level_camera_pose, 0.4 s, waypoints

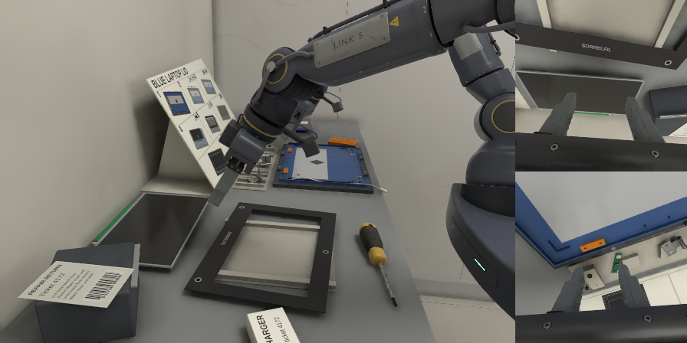R 93 329 1116, -44 90 7, -37 -11 -92, 41. L -59 278 608, -49 87 8, -14 0 -99, 60. Base. Camera 396, 0 37 93, 100 -1 0
R523582529456590507463489408041 L485569402451587508486500401060 B500500500

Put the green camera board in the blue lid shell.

R517580528471596505419478445059 L485569402450586507487500401060
